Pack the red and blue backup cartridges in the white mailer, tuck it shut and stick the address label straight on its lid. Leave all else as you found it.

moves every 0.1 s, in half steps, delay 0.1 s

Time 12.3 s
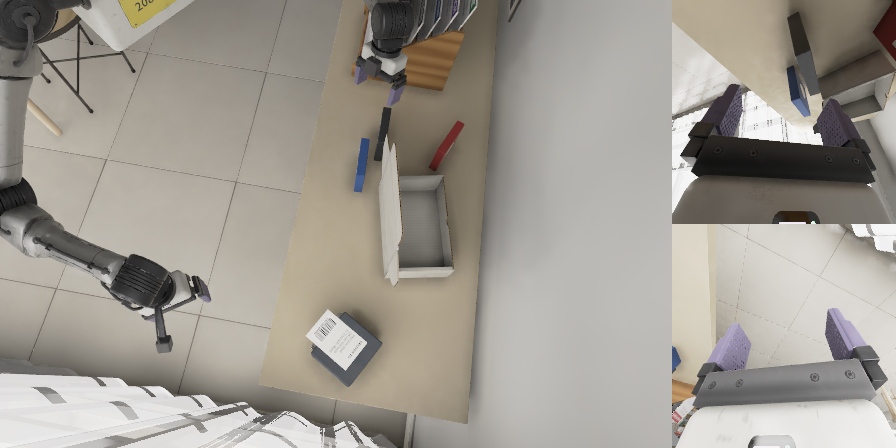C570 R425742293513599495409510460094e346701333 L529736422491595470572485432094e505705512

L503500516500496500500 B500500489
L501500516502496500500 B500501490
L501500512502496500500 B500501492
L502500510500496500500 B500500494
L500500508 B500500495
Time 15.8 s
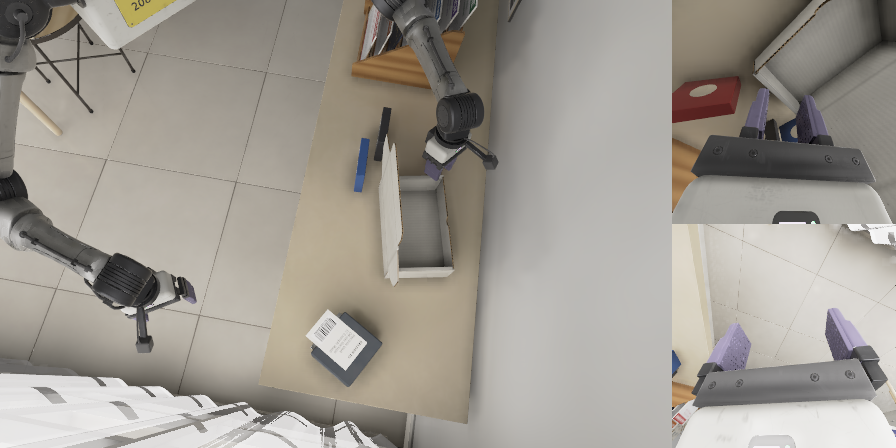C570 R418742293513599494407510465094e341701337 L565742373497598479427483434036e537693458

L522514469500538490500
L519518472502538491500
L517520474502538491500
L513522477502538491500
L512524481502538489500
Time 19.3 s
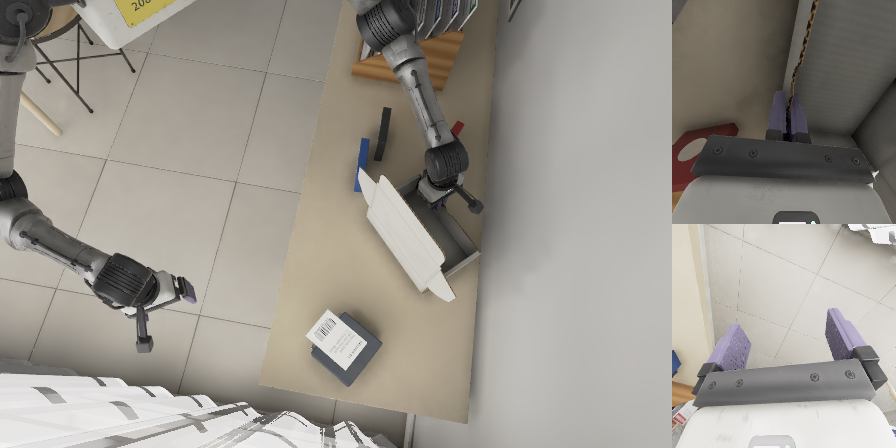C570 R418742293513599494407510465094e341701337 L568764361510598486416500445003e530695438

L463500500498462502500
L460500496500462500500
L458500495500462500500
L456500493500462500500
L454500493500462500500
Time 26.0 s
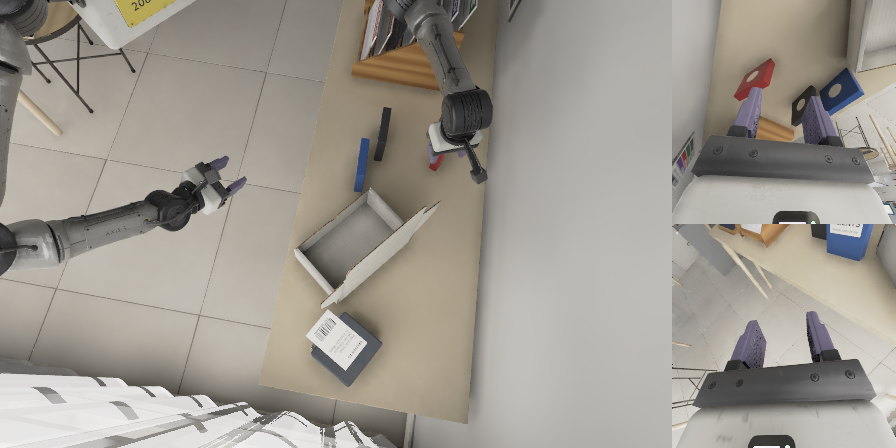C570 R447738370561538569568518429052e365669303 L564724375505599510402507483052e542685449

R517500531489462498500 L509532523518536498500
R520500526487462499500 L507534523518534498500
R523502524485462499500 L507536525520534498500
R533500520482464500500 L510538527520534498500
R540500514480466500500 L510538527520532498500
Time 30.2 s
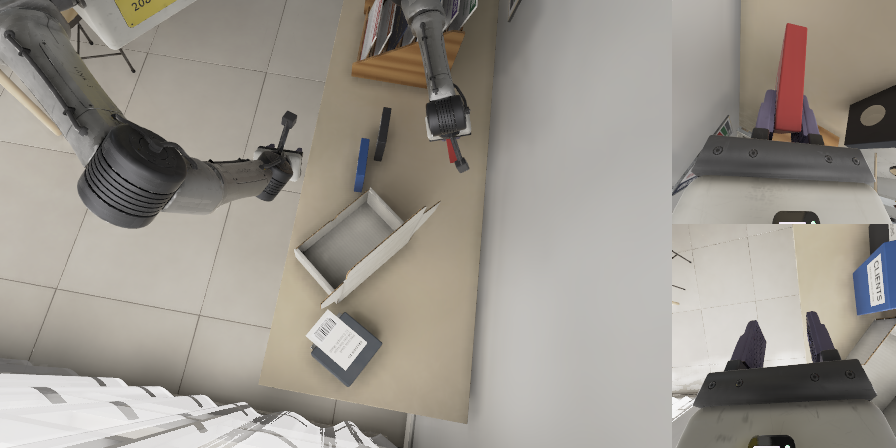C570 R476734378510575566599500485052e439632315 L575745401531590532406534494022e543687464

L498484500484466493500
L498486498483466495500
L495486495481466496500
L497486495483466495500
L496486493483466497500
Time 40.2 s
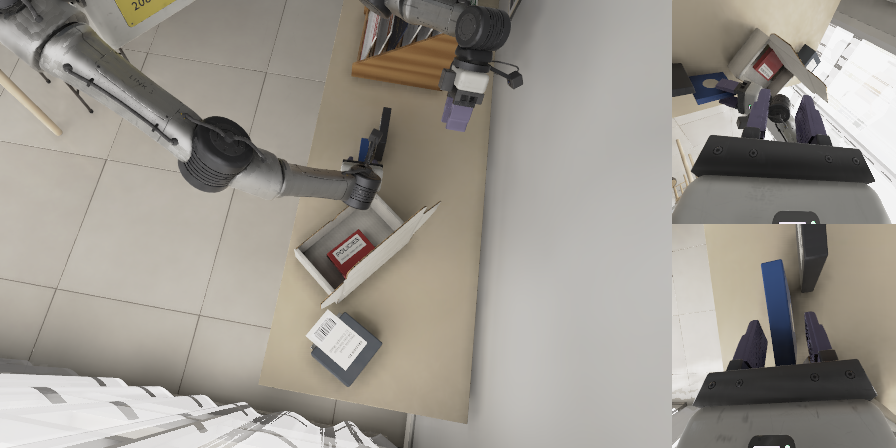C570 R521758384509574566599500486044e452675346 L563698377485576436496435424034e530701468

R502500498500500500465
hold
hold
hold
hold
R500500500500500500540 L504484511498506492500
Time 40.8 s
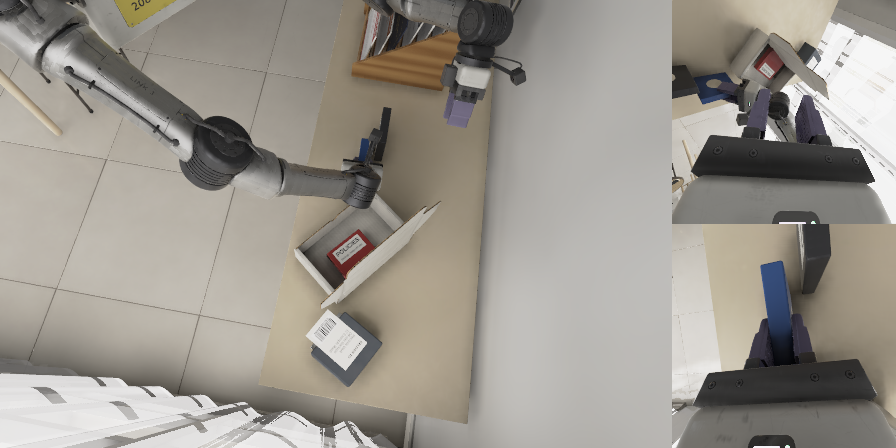C570 R521759384509574566599500486021e452676347 L563697378485576436494435424034e531700468

R500496498500500500537 L507466525497514484500
R499482486 L509454535496520480500
R496466470500500500533 L507452535495524478500
R495456458 L505452534495524478500
R495454458500500500514 L501454533497524478500
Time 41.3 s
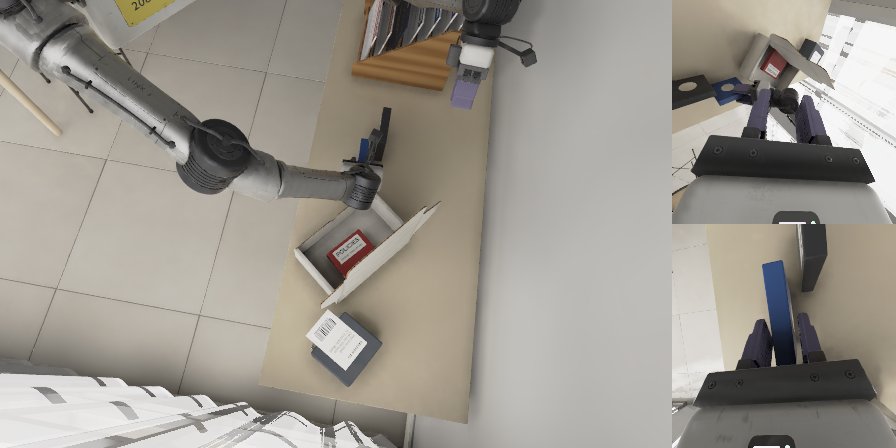C570 R521755382509574566599500486038e451673343 L564689384487576436476435428034e535696474

R494458464 L500464529498520482500
R496466470 L500474520499516486500
R496480480 L500486510
hold
hold
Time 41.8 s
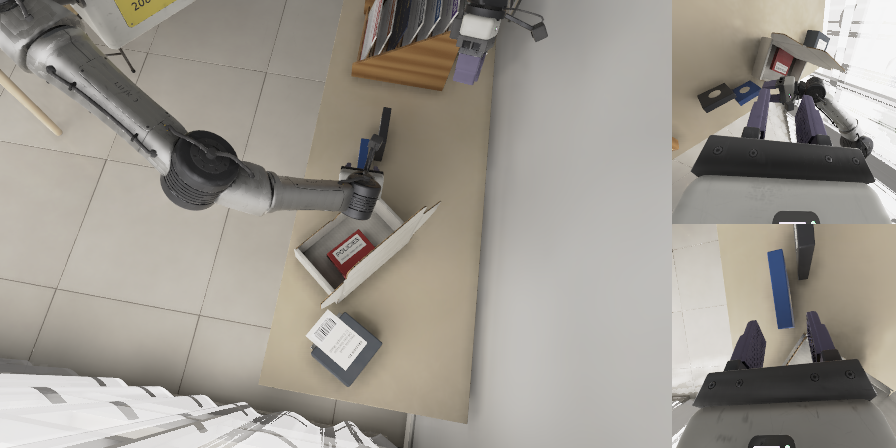C570 R520746373509574566599500486052e448666333 L565681390488576437456439434034e538692479

hold
R503518514 L498488509498508492500
R504534530 L497476517499516486500
R505544544 L498468527500522482500
R505544544500502500460 L496466528500524480500
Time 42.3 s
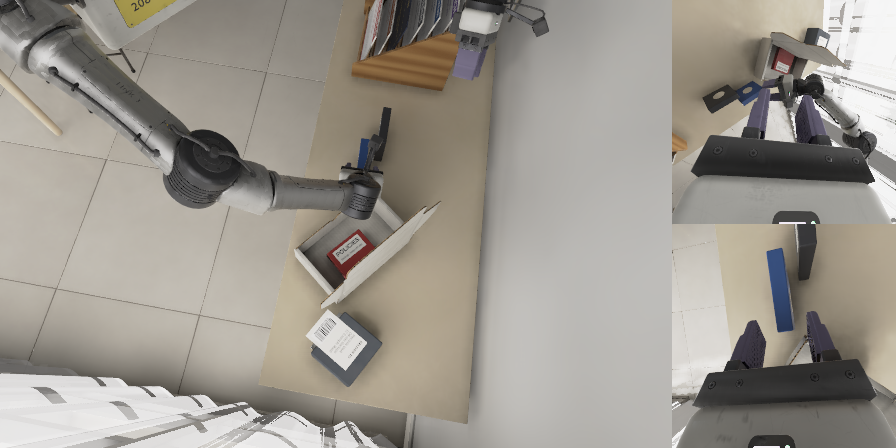C570 R520749375509574566599500486052e449669336 L564678392488577437449441437034e539690480

R504542536500502500460 L494472522498522482500
R502536530500500500460 L497480515499516488500
R502522518
R501508506498500498460 L500496502500504498500
R502500498498500498466
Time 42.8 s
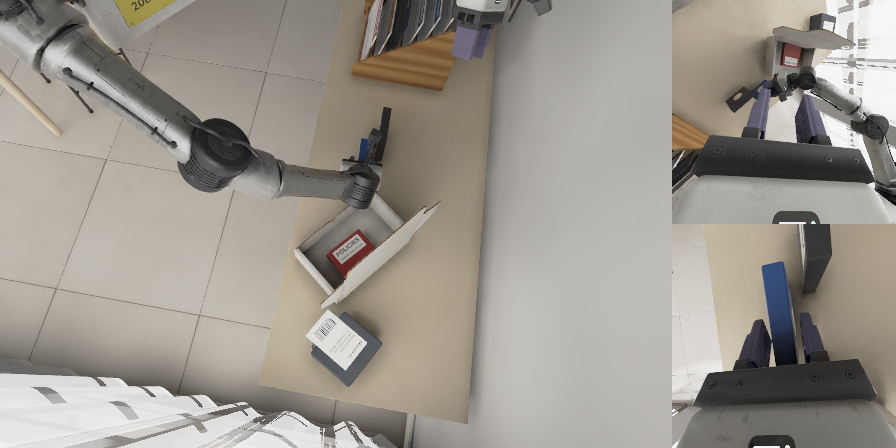C570 R521759384509574567599500486033e451677346 L564672397488578439433448447034e542686484

R500500498500500500500 L498500500500500500500
hold
hold
hold
R500500502500500500540 L498490509500510492500
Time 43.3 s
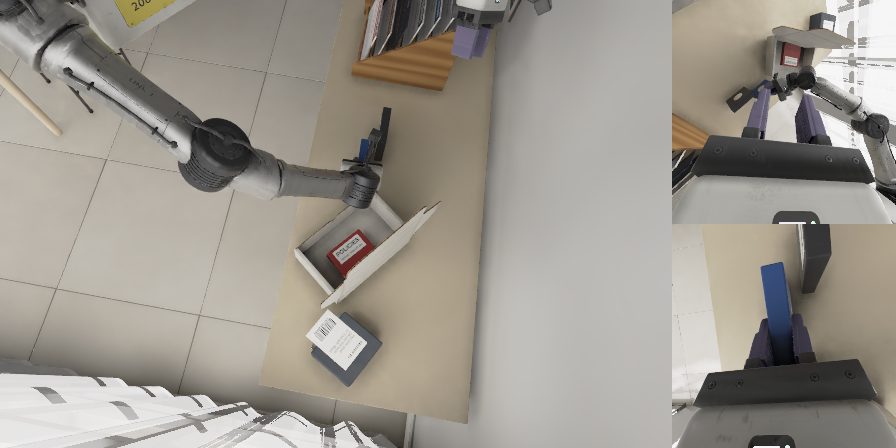C570 R521759384509574566599500486021e451677346 L563672397488578439432448448034e542686484

R500496498500500500537 L495478517501520484500
R499482486 L495472524500528480500
R495466468500500500528 L492474522499530478500
R495456458 L492476520501532477500e514464528
R493456458500500500507 L494478518502532479500e517458531
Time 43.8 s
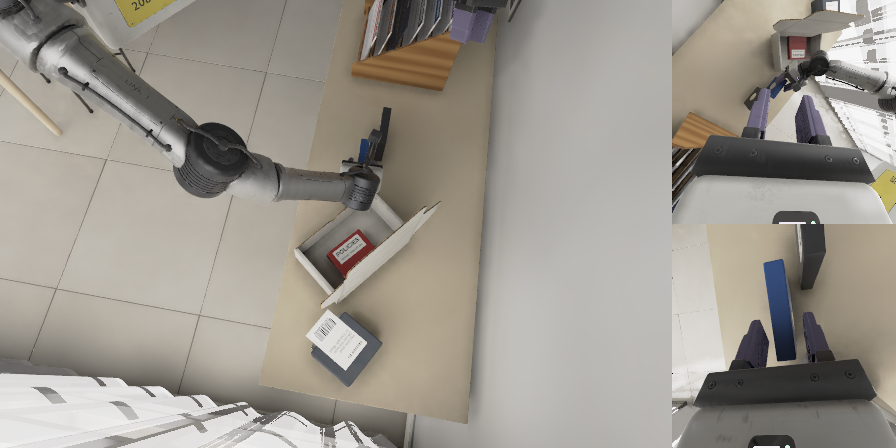C570 R521754380510575566599500486049e450674342 L562666402488580441416461463034e544682487

R496458464 L497484515501528484500
R496466470e494468471 L496490511499522488500
R496478480 L497494505500512492500
hold
hold
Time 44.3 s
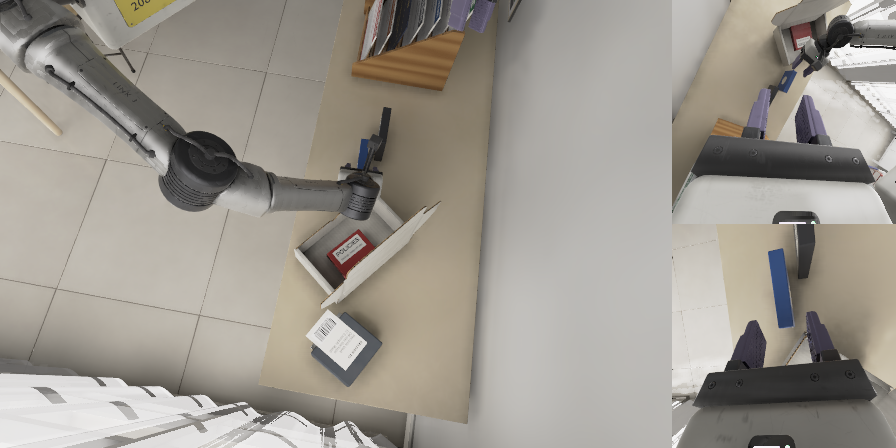C570 R519746373510575566599500486051e448665333 L561663404487582444406472480034e546675492

hold
R503518514 L500498502501510494500
R504536530 L499496504499520488500
R505546542 L501496506499528486500
R505544542500502500460 L503498503501530484500
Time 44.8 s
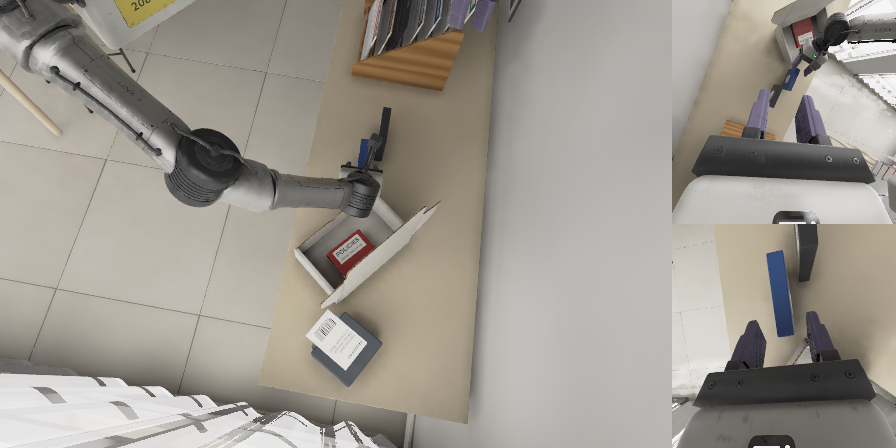C570 R520751377509574566599500486051e449668336 L561662405487583445403477490034e546674492

R506540536500502500460 L504500499501528485500
R504534530500500500460 L504504499500522490500
R502520518
R501508506500500500460 L500502500500504498500
R502502498500500500460 L500500498
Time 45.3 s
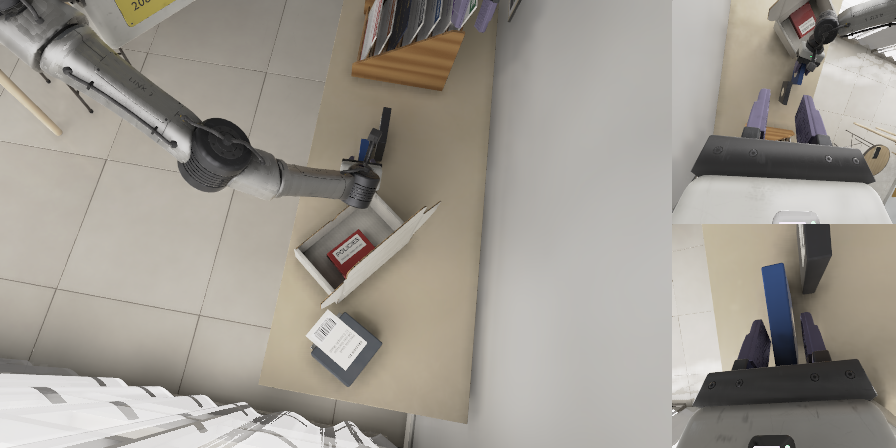C570 R521759384510574566599500486035e451676346 L562663405484584448401486508034e547673491

R500500500
hold
hold
hold
R500470498502504498500 L503506495499510496500
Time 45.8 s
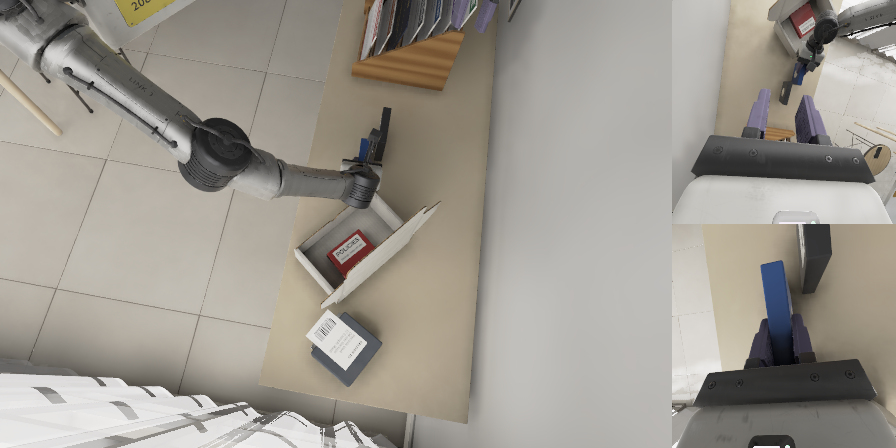C570 R521759384509574566599500486021e451677346 L562663405484584448401486508034e547673491

R493442495505508493500 L508512488498522492500e505492495
R481432486509514484500 L513522477498530488500e509486494
R462438477514518479500 L517532472498532488500e507494484
R444448465513522475500 L517546464498534490500
R432452451511524473500 L516556452498534490500
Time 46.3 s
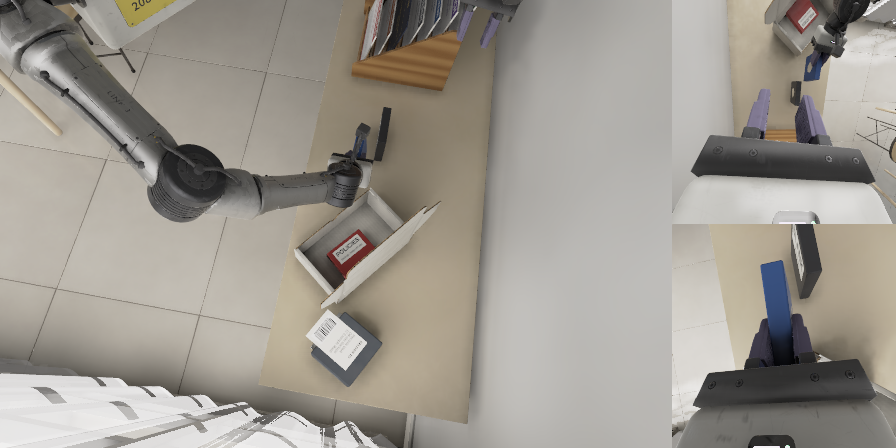C570 R516746382526568569596489474021e443668329 L565668400479584451405494530034e549672489

R437458434504524472500 L516566439498532492500
R447460421500524473500e397486428 L513576434500530492500
R469464412495524475500 L506580433503528493500
R490466406491526477500 L500580433503526495500
R515470407486526481500 L494580434505524495500
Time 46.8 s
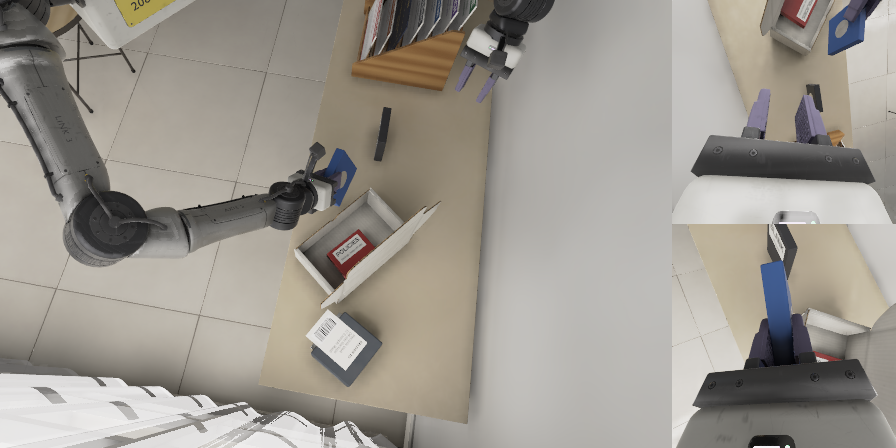C570 R503735362556558559583467454021e417664308 L568687384471586458417500556034e548678474

R532476411483528485500 L488578435505522493500
R545486421481528488500 L484578436507522492500
R547494433480530492500 L481576439507522494500
R542512448479530496500 L479562449507518494500
R536522460479528496500 L482546463505512495500
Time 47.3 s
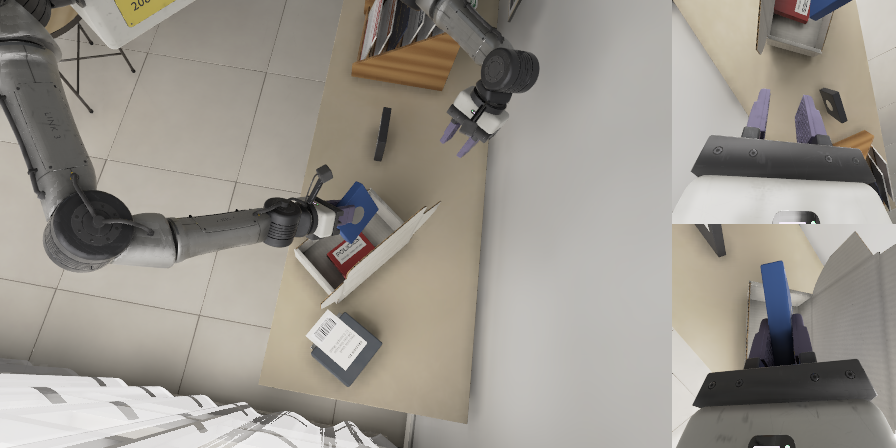C570 R512732341574558533565450442021e415656304 L563708367468589469431500572034e545682456

R524530477484524499500 L492526481
R511528485486520501500 L497510495
R505518493492512502500 L500500502500500500500
hold
hold
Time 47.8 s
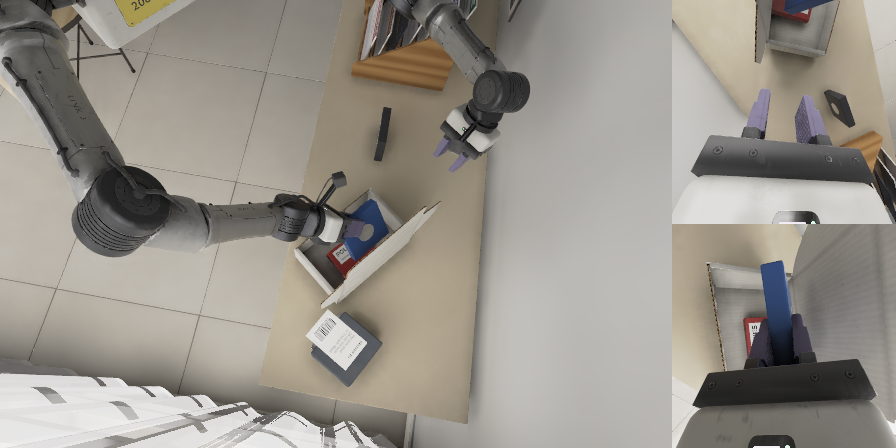C570 R516738336578561513554443438021e429649310 L562712364468590472434500575034e543684450

hold
R509528492
R517556482500500498500
R518566480
R514558481
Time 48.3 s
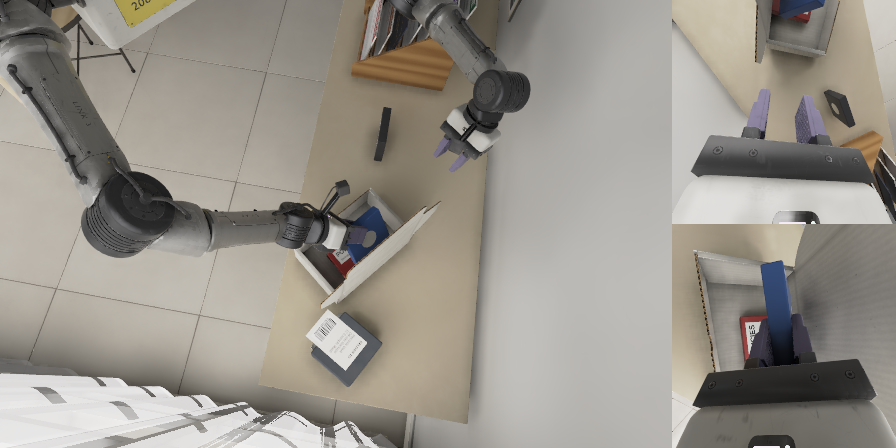C570 R519745334578561513554443438021e428656311 L562712364468590472434500575034e543684450

R511548483
R506536491500502500535
R501518496
hold
R500500498
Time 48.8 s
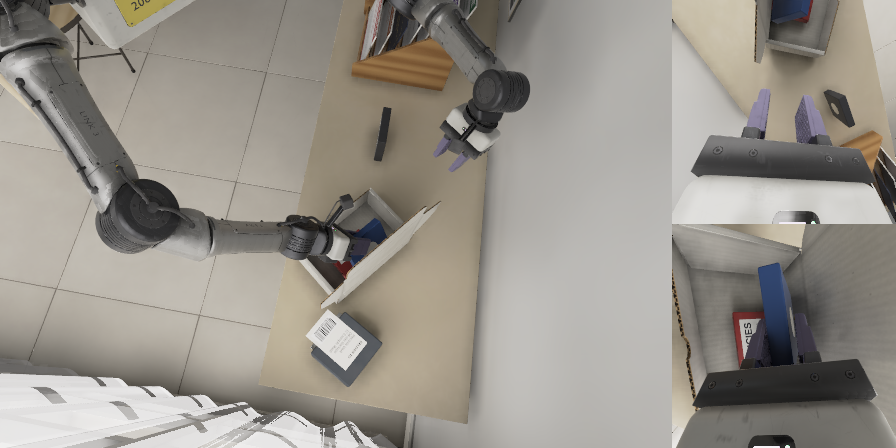C570 R520754331579561512554443438032e425671315 L562712364468590472434500575034e543683450

hold
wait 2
R500500500
R500500500500500500506
R498504502503500503500
R498508502508500507513
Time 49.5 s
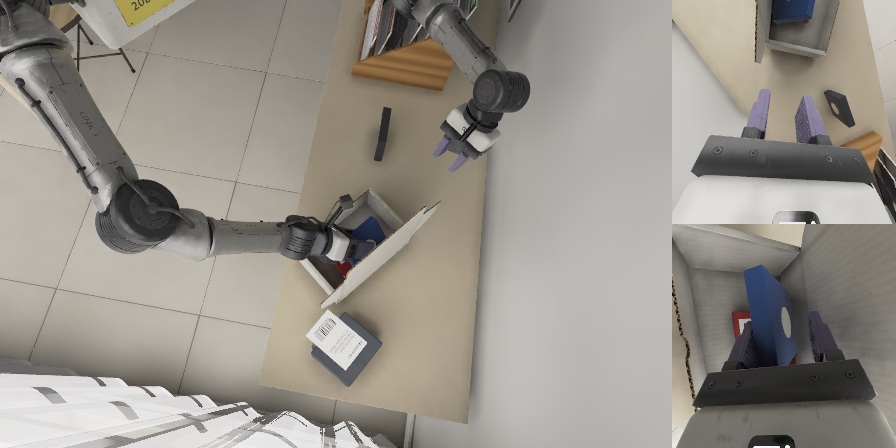C570 R520754331579561512554443438056e425671315 L562712364468590472434500575034e543684450

R498510502510500508500
R497510503510500508511
R499510504510500508500
R498510502508500509507
R497512503508500509500
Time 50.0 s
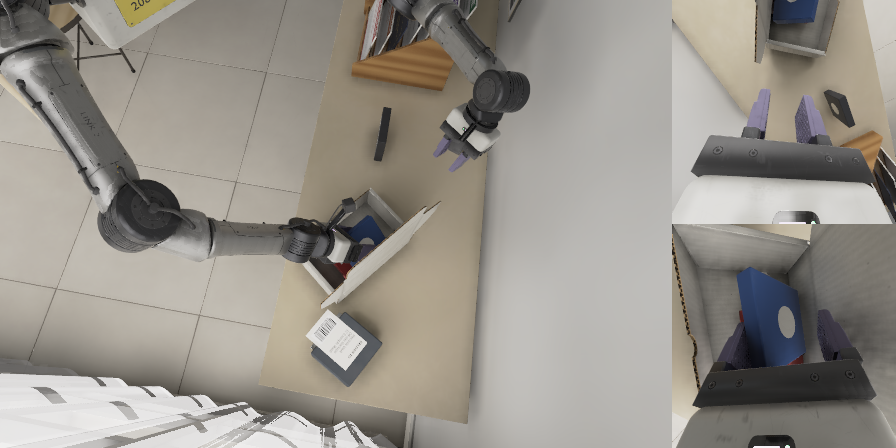C570 R520757332575564516557450435075e425672316 L562712364468590472434500575034e543683450

R497510503510500508506
R497510503510500508500
R499508504510500508505
R499508504510500508500
R497508503510500508500
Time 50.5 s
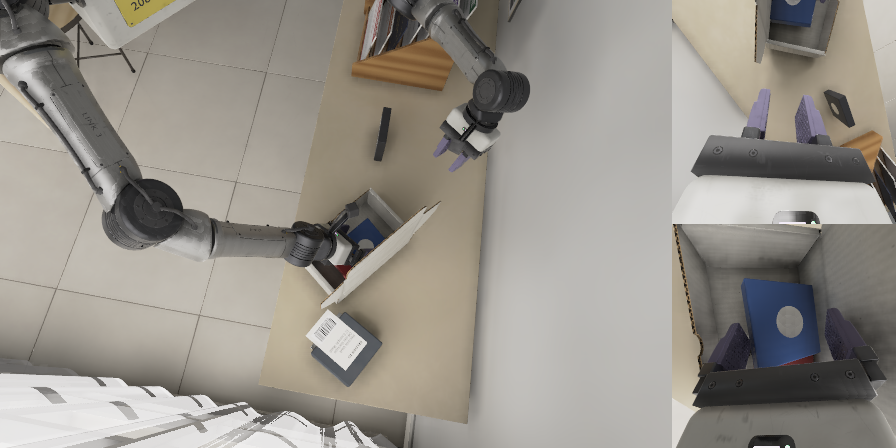C570 R519760333569569523561462430094e426674318 L562712364468590472434500575034e543683450

R497504503508500509500
R497500503508500509500
R499496504509500506500
R497496503510500508500
R495498503508500509500
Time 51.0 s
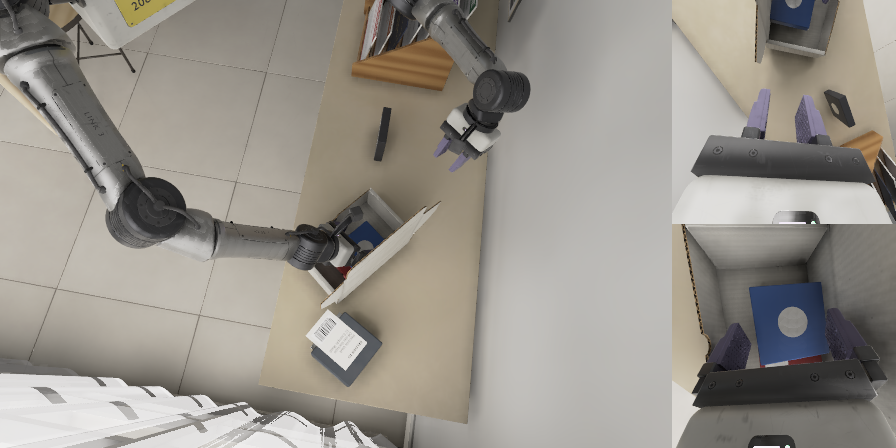C570 R518760334564571528563472428094e426675318 L562712364468590472434500575034e543683450

R497496503508500507500
R498498502
R500500500502500502500
hold
hold
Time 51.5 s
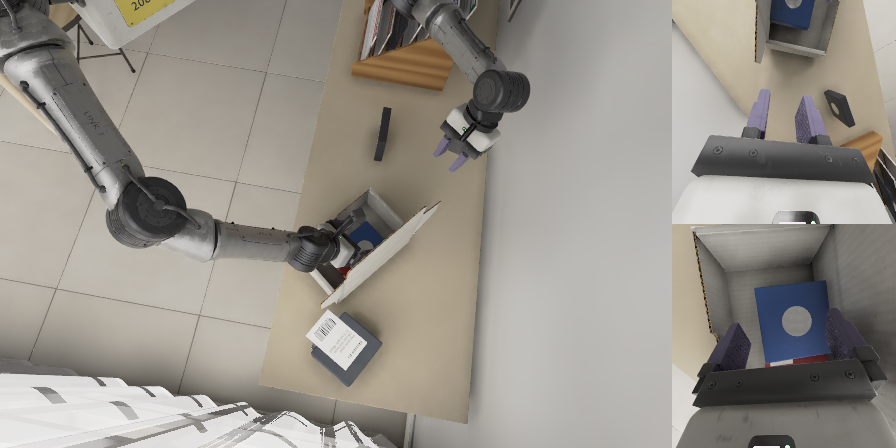C570 R518760334561572532564479426094e427674318 L562712364468590472434500575034e543684450

R491466496
R482432494500500500460
R483412495507506496460
R487412507517514494460
R493416516525520493460
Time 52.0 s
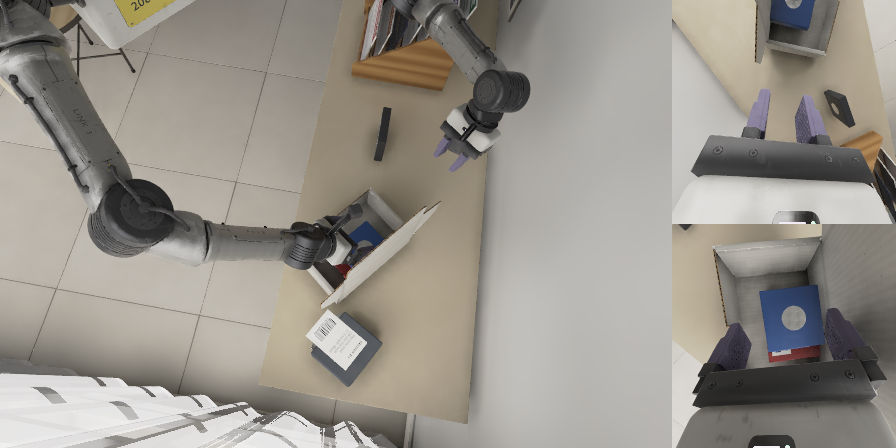C570 R515748333562571533563480425088e425663311 L562712364468590472434500575034e543683450

R499420516529522490460
R501422516529524490464
R501420514529526490500
R500420510529526490500
R497420507529524490500
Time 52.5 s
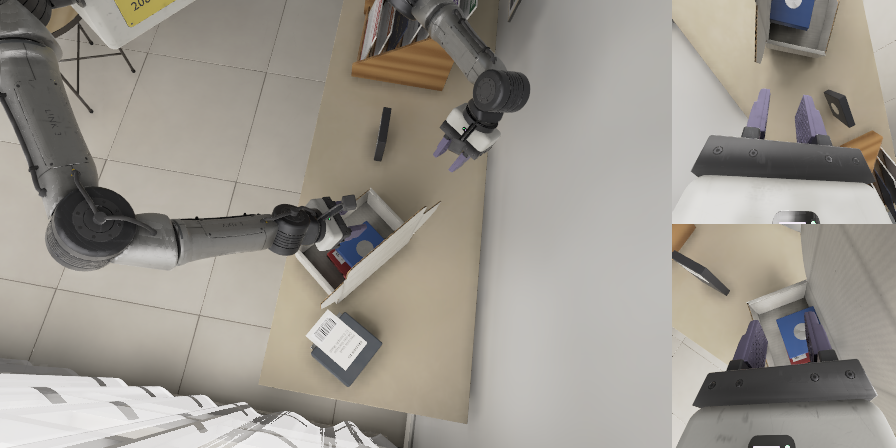C570 R514727338574558534544495410043e416653304 L562712364468590472434500575034e543683450

R495420505529524492500
R495420503531524493500
R494422499529524494500
R493424497529526494500e465488487
R493426495529526494500
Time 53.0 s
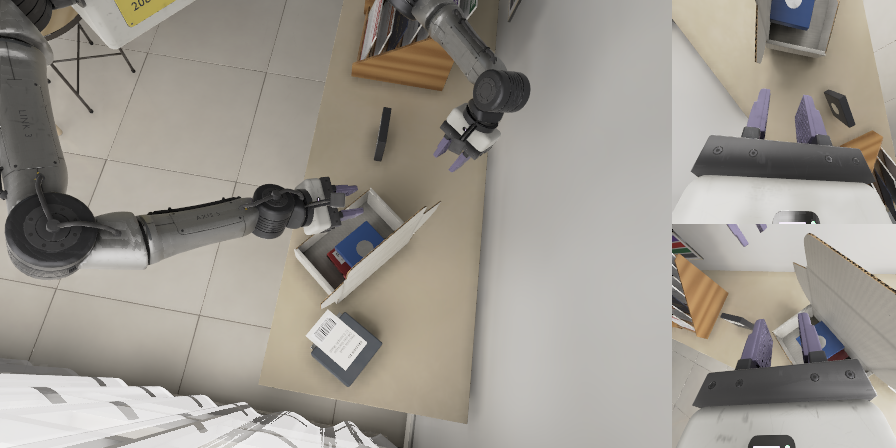C570 R513708339584545530525516404034e407647299 L562712364468590472434500575034e543684450

R490430492530526496500
R489432488528526498500
R488438484528526498500
R488442482528528498500
R488448480529528500500
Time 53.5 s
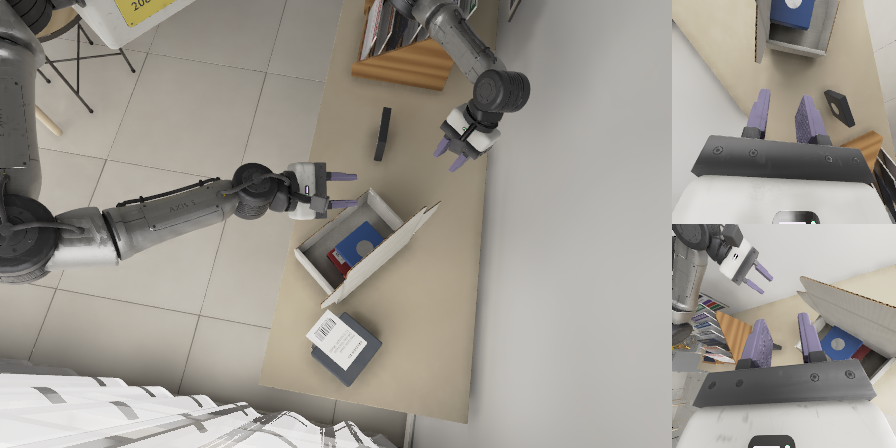C570 R511688336592534517501542409034e399642297 L562712364468590472434500575034e543684450

R489454476527528502500
R488460472526528505500
R488468472526528505500
R489472470526528505500
R491480465526528507500
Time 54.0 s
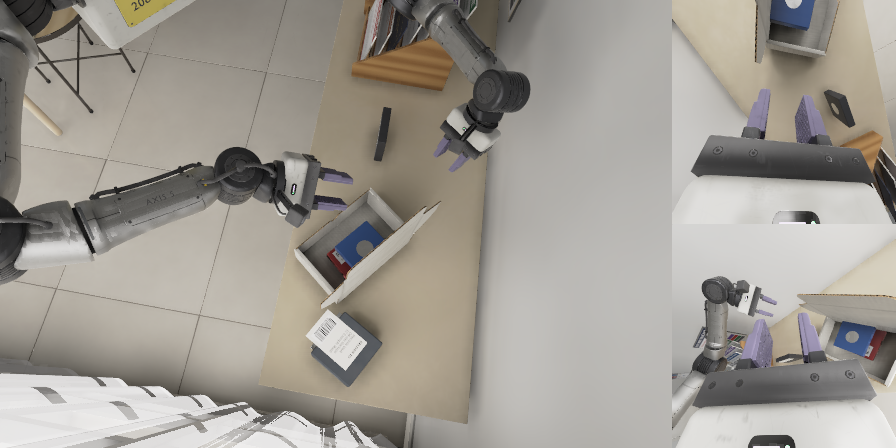C570 R507676329594534501478563425034e393637295 L562712364468590472434500575034e543684450

R492486463526528509500
R494492460525528511500
R494498460525528511500
R494504460525528513500
R494508460525526513500
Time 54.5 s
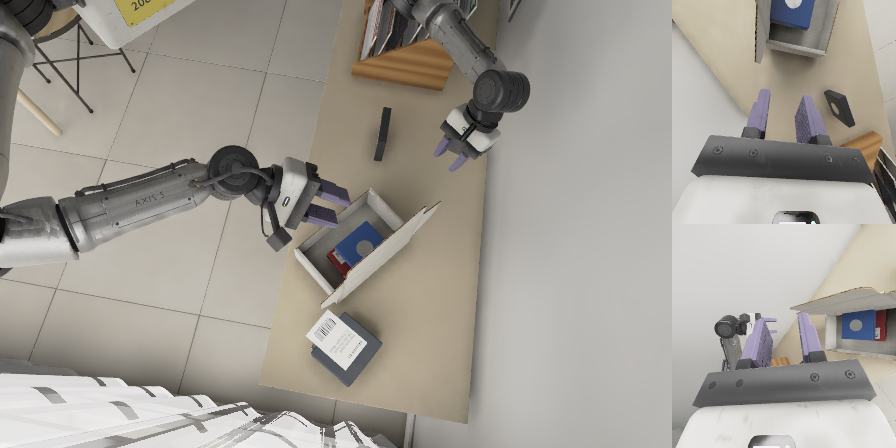C570 R505673320589543487456575450034e391632295 L562712364468590472434500575034e543684450

R496514460523526513500
R495518458524526515500
R498522460526526515500
R498524462526526515500
R498530464526524517500e519482504
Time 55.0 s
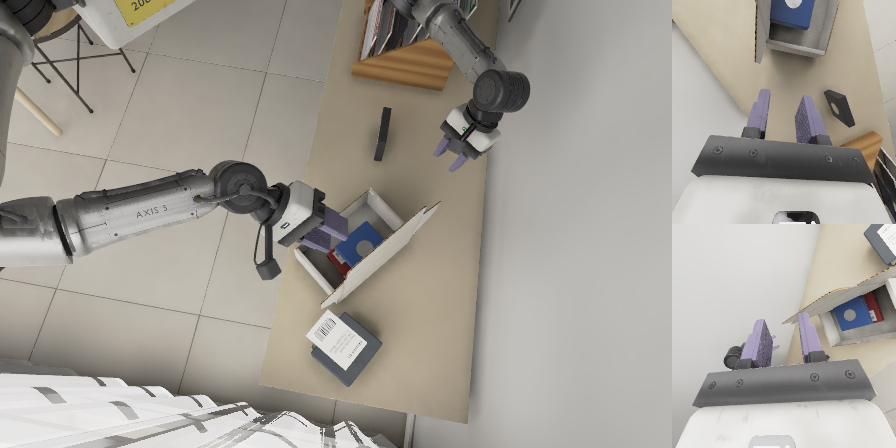C570 R504676310580557478440576478034e393628295 L562712364468590472434500575034e543684450

R496532464526524517500
R497536466526524517500
R498538470528522517500
R498540472528520517500
R497542474528520519500
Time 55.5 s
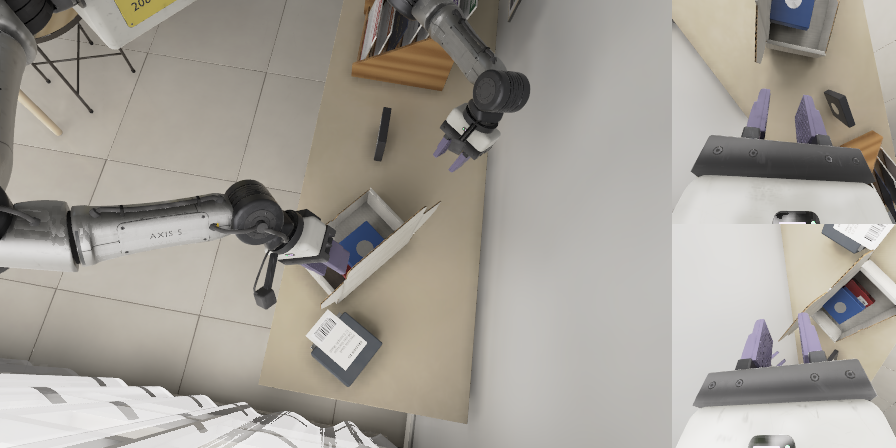C570 R503686300564574479427567514034e397626296 L562712364468590472434500575034e543684450

R495546478528520519500
R496550480530520516500
R497550484530518514500
R497550486530518516500
R496552491532518516500
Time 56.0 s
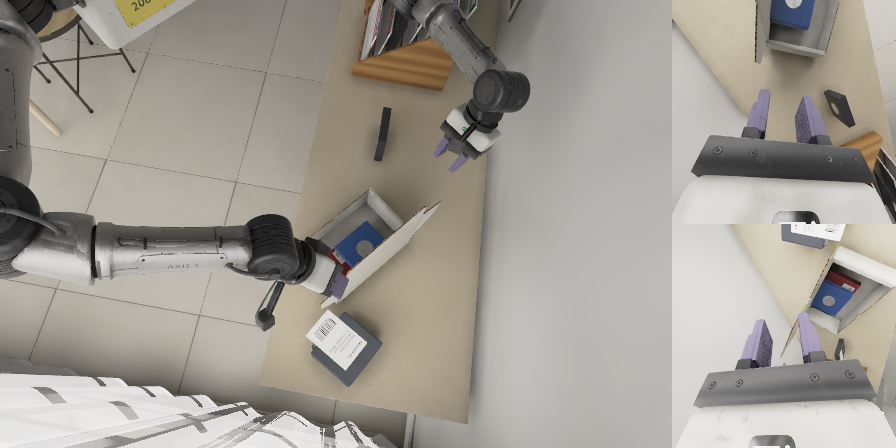C570 R502698294549587491423547543034e403631297 L562712364468590472434500575034e543684450

R497550495530516514500
R497532497520510508500
hold
R500500498
R500500500
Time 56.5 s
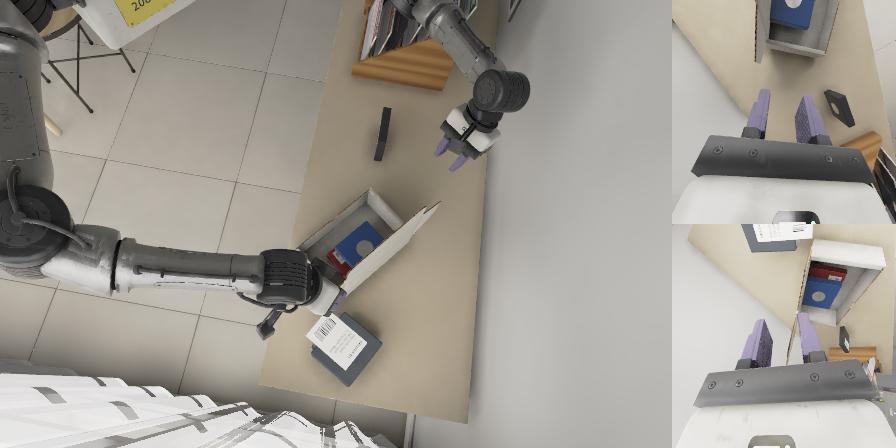C570 R502707293540592505425529559034e406639298 L562712364468590472434500575034e543684450

R500504500500502502500 L501502494
R498524500513506505500 L498512472
R496544499524512509500e518532508 L497522447
R492558502531516512500 L493532430
R493556504533516511500 L492536426
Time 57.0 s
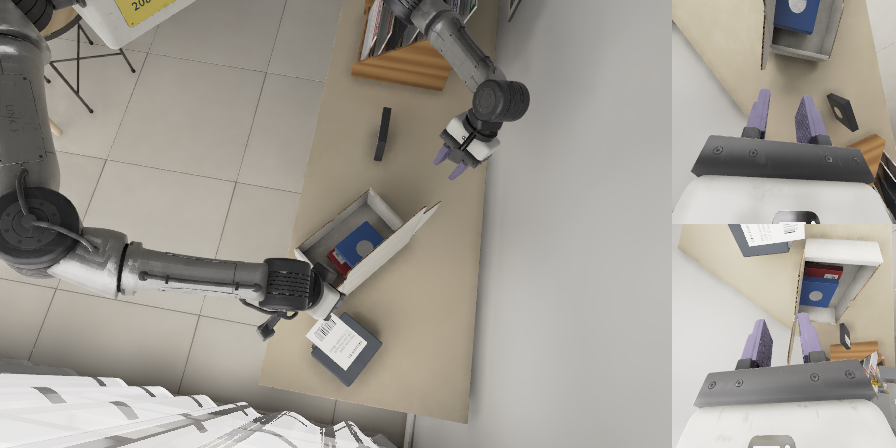C570 R501712293537592511427521565034e408642299 L561715358468590472434500575034e542683445

R493552508529514510500 L490540443
R493540508522510508500 L489536466
R497522505513506503500 L493524485
hold
hold
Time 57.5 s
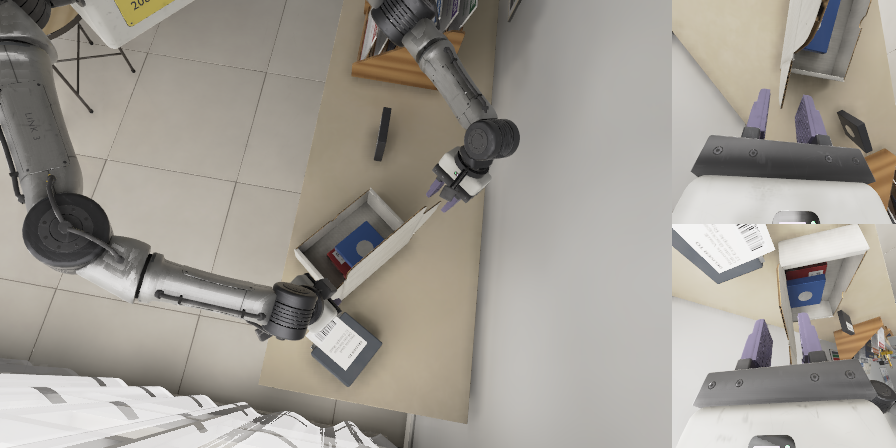C570 R499724294532590528434500575034e412653302 L559724346468590472434500575034e537682432

hold
R508522507500500500492 L492522493500500500493
R513544514500500500466 L485542487500500500466
R516552519 L481550486
R513542514 L483544487
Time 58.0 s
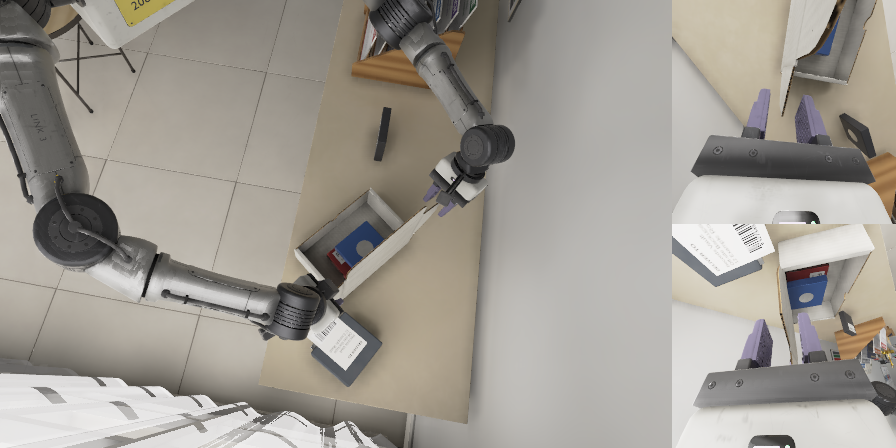C570 R501728295532590529434500575034e414656304 L558728344468590472434500575034e535684430

R510524508498508500500e511506506 L489526494500492500500
R501508506498518500500e496492493 L494510499500484500500
R495500505500528500500e485484487 L497500505500472500500
R493500508500534500500 L495500505500464500500
R493500508500538500500 L493500508500462500500
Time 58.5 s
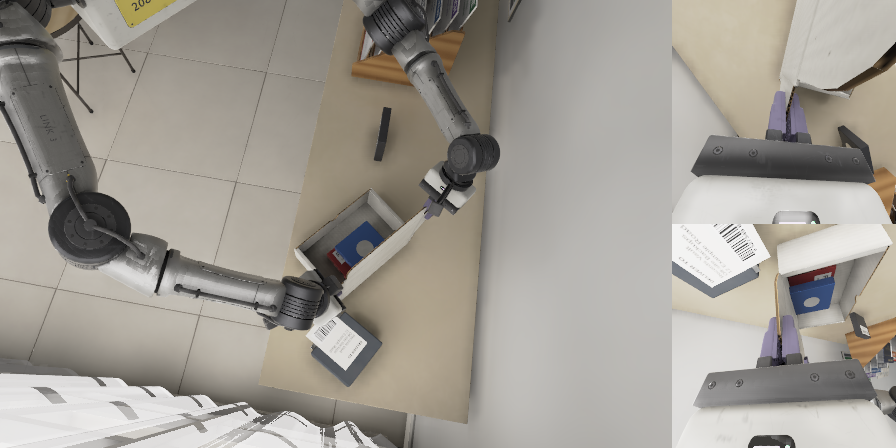C570 R503734298535591524443500582002e415657305 L555734343471590469426500567003e533688431

R495500507500538500500 L491500508502462500500
R495500507500538500500 L491500506502462500500
R496500509500540502500 L493500504502460500500
R496500509502540502500e505470495 L493500504502460500500
R498500509502540502500 L491500504502462500500
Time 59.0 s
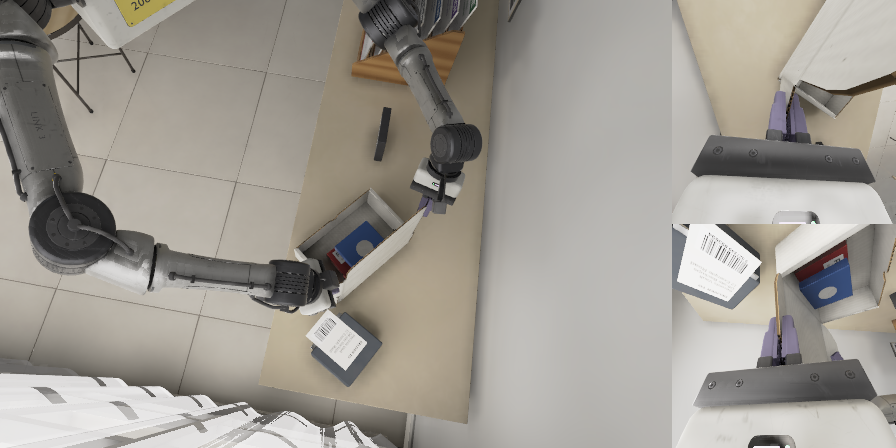C570 R502734300541591511474500597002e412652302 L553734345484590460407500538002e531694439

R500500508500538500500 L491500504502462500500
R500500510500540500500 L492500502500460500500
R500500510500540502500 L492500500502460500500
R500500510500540502500 L492500500502462502500
R500500510500538500500 L490500500502462500500
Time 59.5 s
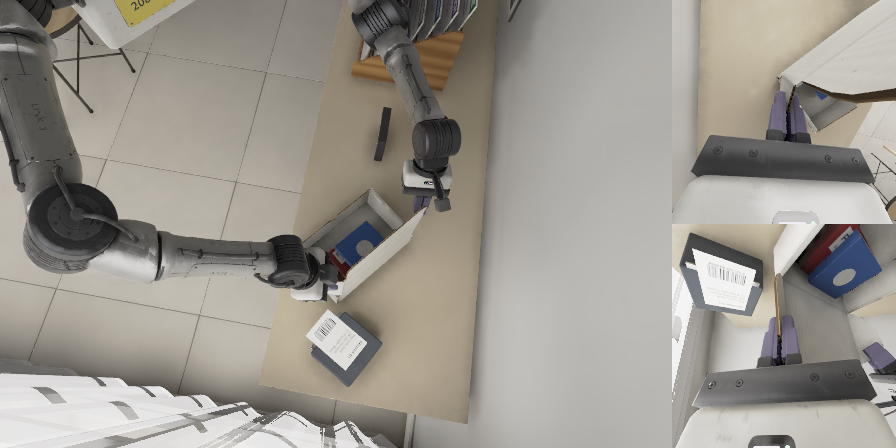C570 R501734302542591496510500600002e415645302 L550734345499590457400500503002e528699443

R502500510500540500500 L490500500500462500500
R504500509500540500500e516504507 L489500498500460500500
R504500509502540500500 L491500498502460502500
R504502509500538500500 L489500498500462500500
R502502512498538498500 L489502498498462498500
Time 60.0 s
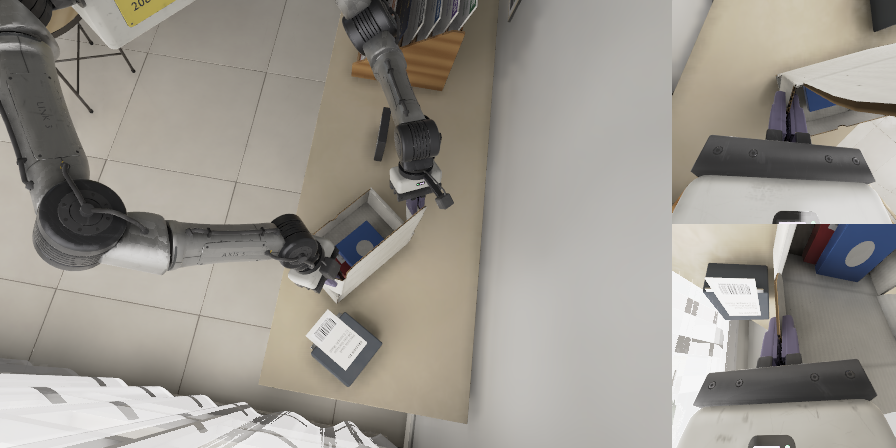C570 R502734305538591481543500590002e418646303 L548734345514590460405500468002e522703442

R502502512497538495500 L488502501495462497500
R501504514497538495500 L486502501495464497500
R499506515492536491500e512516510 L484504503491466494500
R494508518489532486500 L483506506483470489500
R488512521481522479500 L480512512478478484500
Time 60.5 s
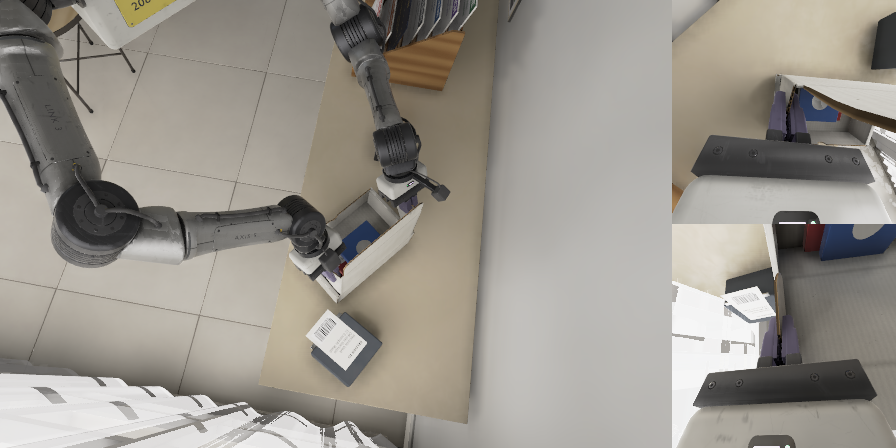C570 R502734308533588465571501570002e420650305 L544734345530588462421500438002e515708441

R485516524477512476500 L477514519474488481500
R483520524474506475500 L478518523473494477500
R481522525474502475500e490542508 L478520523473498477500
R480524523472500475500e492544512 L480522521472500475500
R480526523472500475500e495550517 L482524520472500475500
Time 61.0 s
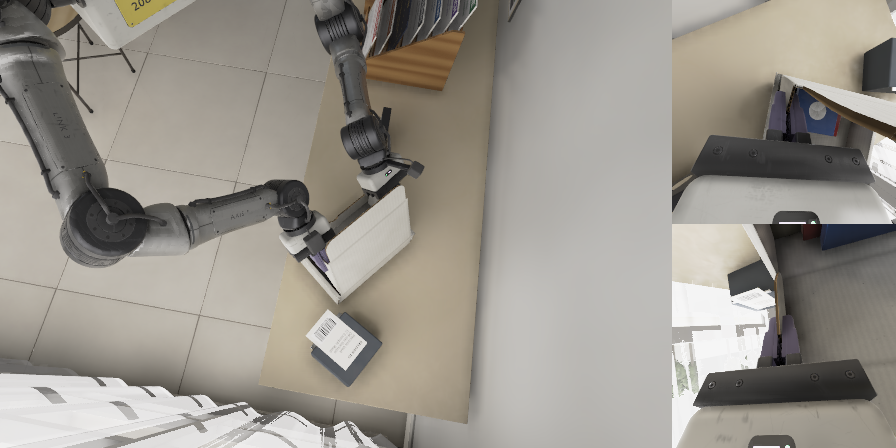C570 R499738314546569444579498562002e418660307 L539738349550569448429498430002e505717454

R482528522472500475500e496554521 L483526518472500475500
R484530520472500475500e499554525 L483528518472500475500
R485532517472500475500e502556530 L485528517472500475500
R487532515475500477500 L487528515473500477500
R488528513479500480500e492554530 L490524510477500480500e442514508
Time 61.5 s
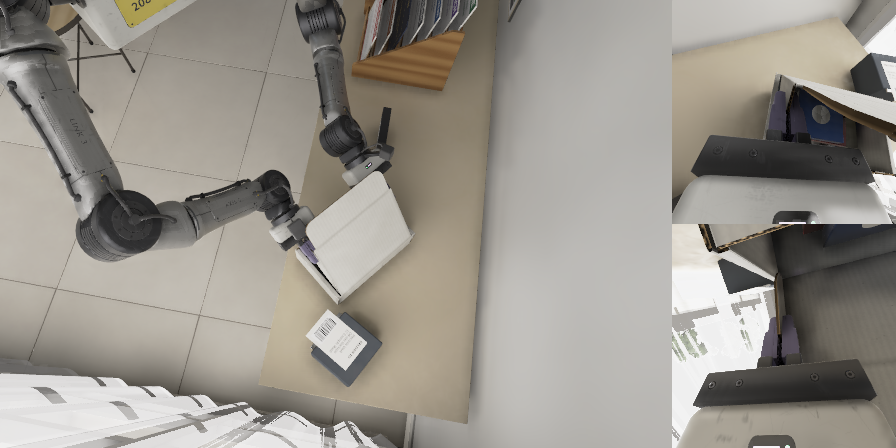C570 R494744319559540429578496562002e418674313 L535745354563540433428496431002e492723466

R491522508485500485500e483550524 L493518506485500487500
R495512505492500493500e487530515 L497510503492500493500
R498506502e495512505 L498504500
hold
hold
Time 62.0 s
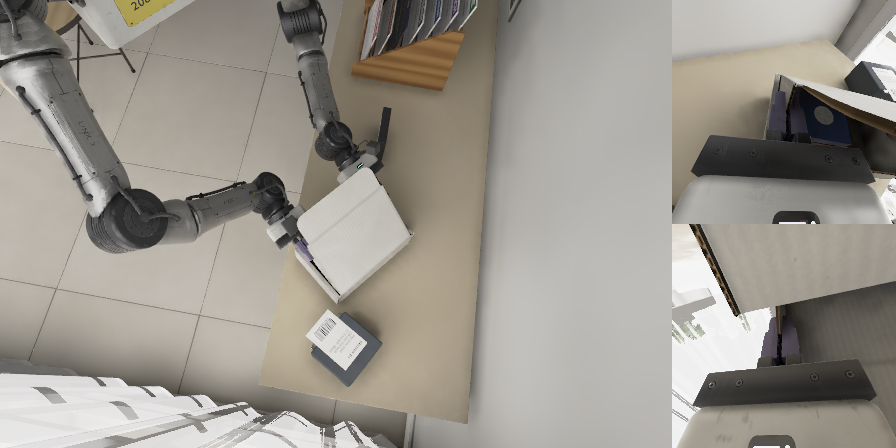C570 R493748320562524425578495563002e416683318 L533749356566524429427495431002e482725467

R500504500500498502520
hold
hold
hold
hold
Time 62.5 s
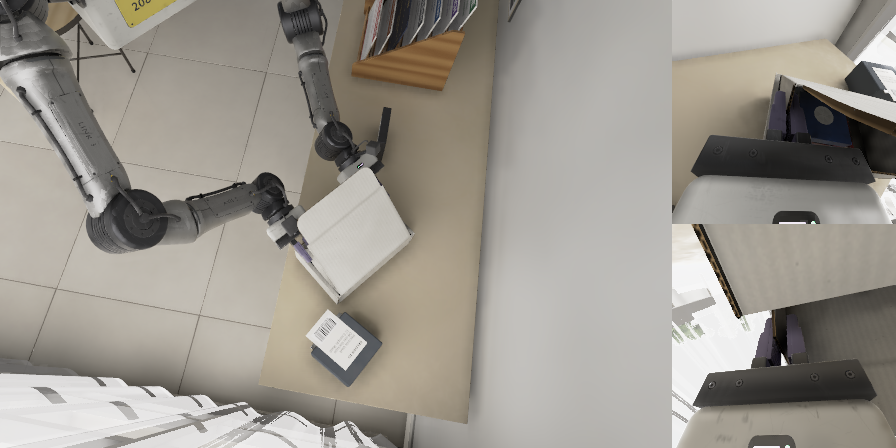C570 R493749321562524426577495563015e416683318 L534749356566524429427495431002e482725467

hold
R497498503
R479492519499496506500
R461484539501492512478
R450478554506492517500e481482479
